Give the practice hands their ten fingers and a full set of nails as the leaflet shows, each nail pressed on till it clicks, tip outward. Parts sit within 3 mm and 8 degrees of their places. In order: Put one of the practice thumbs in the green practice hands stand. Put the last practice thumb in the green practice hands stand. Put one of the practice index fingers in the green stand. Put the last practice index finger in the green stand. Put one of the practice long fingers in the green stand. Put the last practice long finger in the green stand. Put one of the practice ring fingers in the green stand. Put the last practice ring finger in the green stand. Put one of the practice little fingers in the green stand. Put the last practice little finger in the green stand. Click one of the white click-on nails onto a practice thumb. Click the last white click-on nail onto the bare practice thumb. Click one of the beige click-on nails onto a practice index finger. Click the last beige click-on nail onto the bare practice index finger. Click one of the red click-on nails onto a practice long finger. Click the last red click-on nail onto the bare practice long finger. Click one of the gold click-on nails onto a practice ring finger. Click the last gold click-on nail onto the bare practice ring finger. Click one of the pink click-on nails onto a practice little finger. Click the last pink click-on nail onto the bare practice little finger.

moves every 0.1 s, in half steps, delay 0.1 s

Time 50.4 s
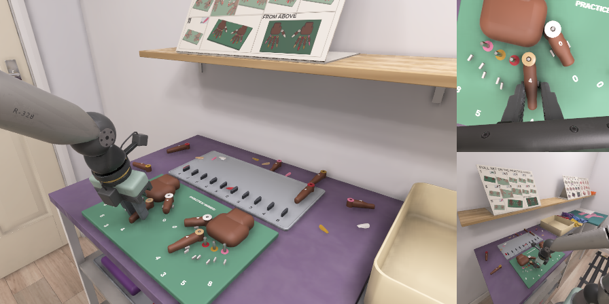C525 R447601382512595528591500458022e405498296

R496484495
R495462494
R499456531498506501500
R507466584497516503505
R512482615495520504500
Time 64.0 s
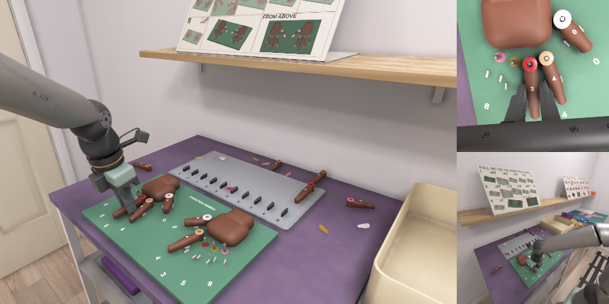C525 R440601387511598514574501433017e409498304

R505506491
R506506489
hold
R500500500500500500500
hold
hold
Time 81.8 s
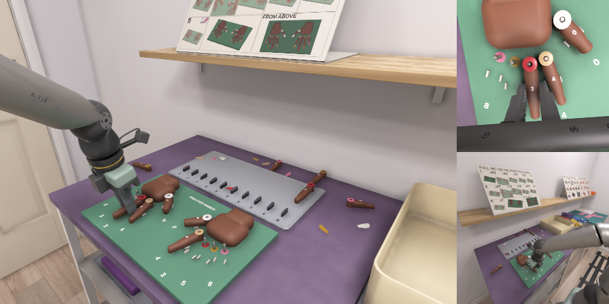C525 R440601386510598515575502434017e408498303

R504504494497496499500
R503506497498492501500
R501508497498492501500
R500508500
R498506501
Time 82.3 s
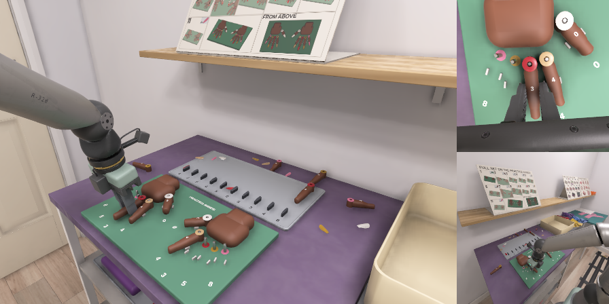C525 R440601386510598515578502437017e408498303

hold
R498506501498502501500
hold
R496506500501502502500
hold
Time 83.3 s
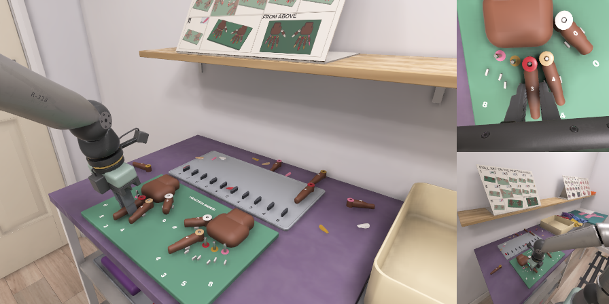C525 R440601386511598514577501436017e408498303

R495506502498498501500
R498508501497498499500
R500508500499500498500
R500506500499504498500
R502502499500506500500
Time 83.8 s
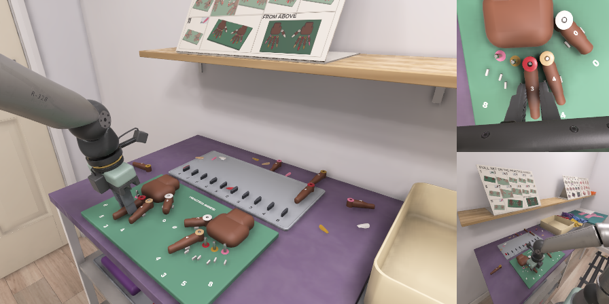C525 R440601386512598513576499435017e408498304

R504500498500504500500
R504502498
R502504499
R502506499499498498500
R507506497
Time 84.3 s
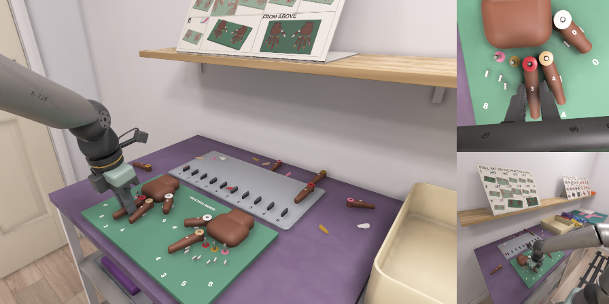C525 R440601386512598513576499435017e408498304

R508506494
R506506495
R505506496
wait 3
R503508497
R504508498
R502506499
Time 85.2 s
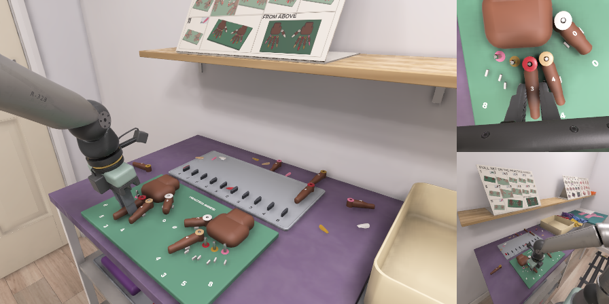C525 R440601386512598514576500435017e408498304

R503506501
R502506504
R502506505
R503506507500500500500
R504506509
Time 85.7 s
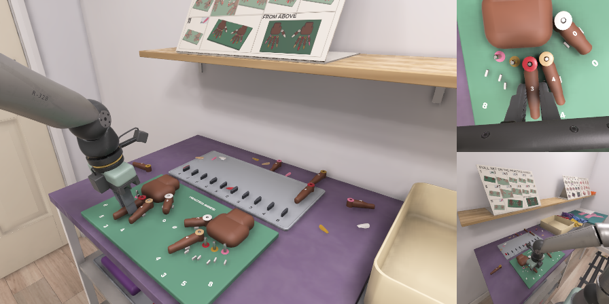C525 R440601386512599512576499435017e409498304

R505506511
hold
R504504509
R502504505
R500504500504498498500
R498504496
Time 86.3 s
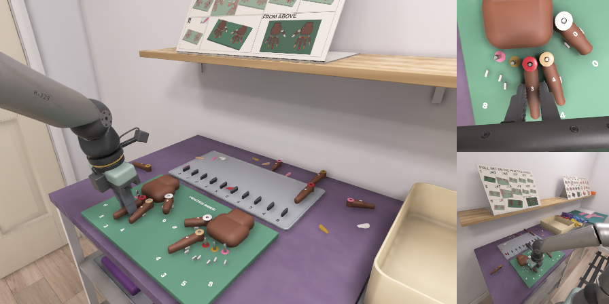C525 R440601386512599512576499435017e408498304

R498504495
R498504495498500501500
R498506495
R498506496
R499506498
R501506497
R500506496
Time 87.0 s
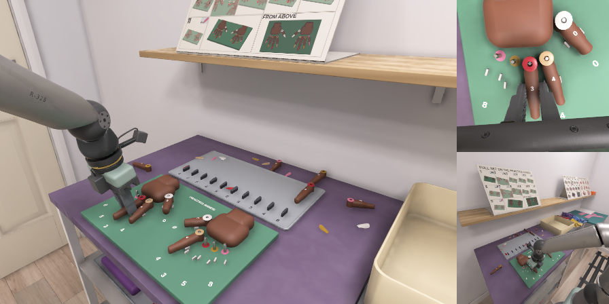C525 R440601386512598514577500436017e408498303

R502506495
R503506492
R503508492497502499500
R502506490
R503506488
hold
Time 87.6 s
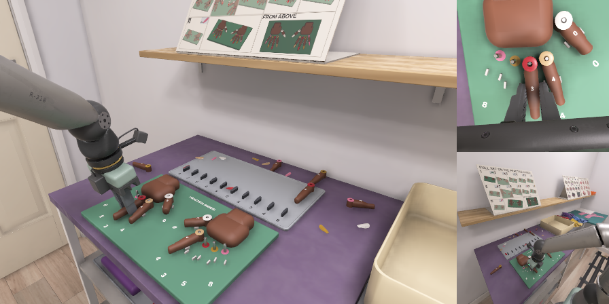C525 R440601386512598515577500436017e408498303

R502504490497500499500
R500502496497498499500
R500500500497498499500
R499502503
R498504505
hold
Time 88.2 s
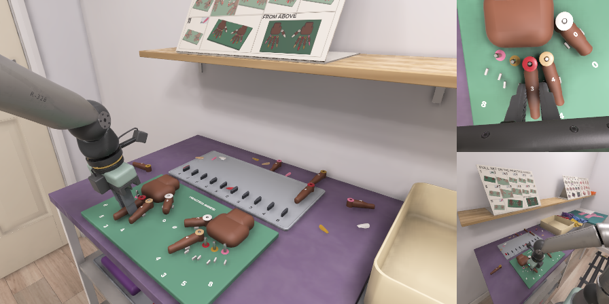C525 R440601386512598514578499437017e408498304

hold
R500506504
R501506502
hold
R499506503500504500500
hold
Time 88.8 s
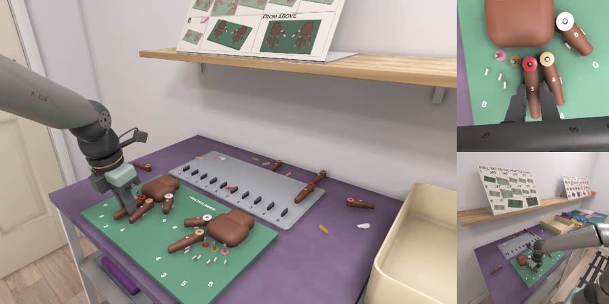C525 R440601386512598513577499436017e408498304

R499506503500498500500
R499504503500492500500
R500506504
R499506503500500500500
hold
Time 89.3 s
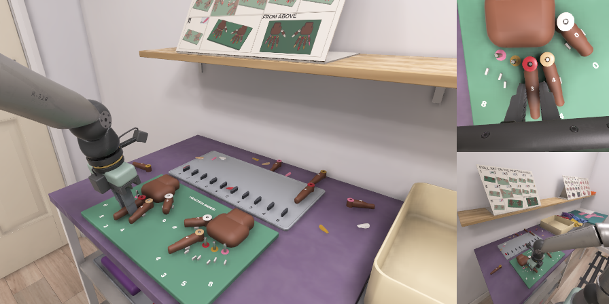C525 R440601386512598513578499438017e408498304

R500504504
R500506504500504500500
R499506503
R499506503502500499500
R500504504502496499500
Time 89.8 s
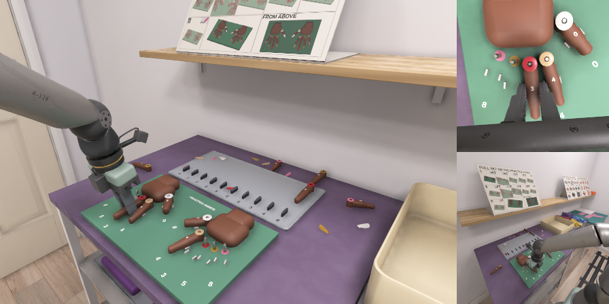C525 R440601386512598513578499437017e408498304

R500504504500494500500
R502506504500498500500
R501506502500502500500
R499506503500504500500
hold
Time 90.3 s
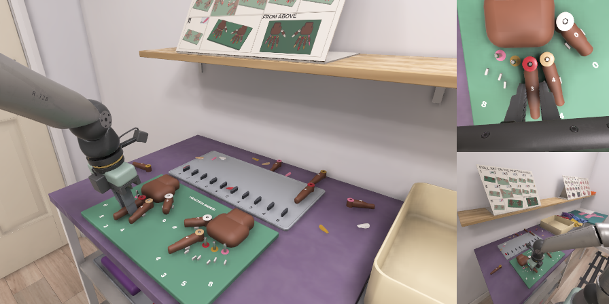C525 R440601386512598513577499437017e408498304

R501506502502502499500
R501504502502500499500
R498506501500494500500
R496506502
hold
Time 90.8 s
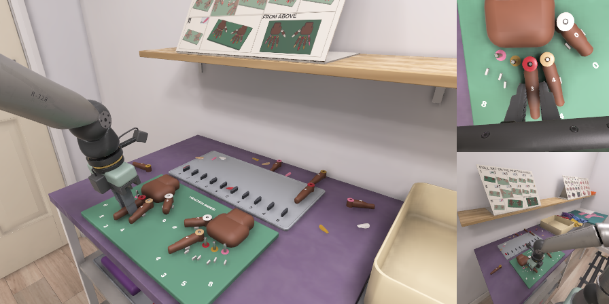C525 R440601386512598514578499438017e408498304

R496506502500502500500
hold
R495506504500502500500
R495506504500504500500
hold
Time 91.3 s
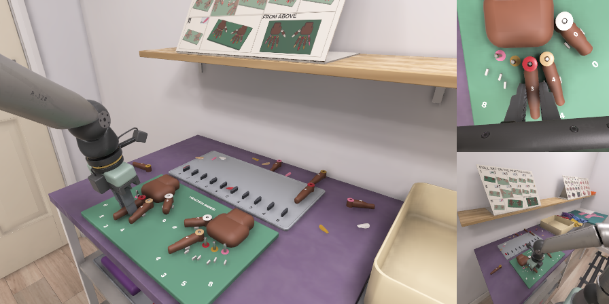C525 R440601386513598513577499436017e408498304

R498506505501494502500
R501506506501492502500
R500504504500494500500
R500506504
R502506505
R502504504
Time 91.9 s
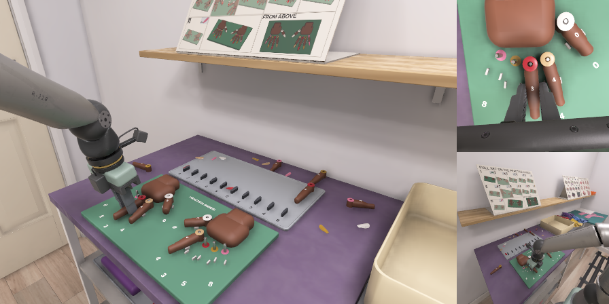C525 R440601386512598513578499438017e408498304

R503506503
R503506501
R501504502
R500506500
hold
R499506498
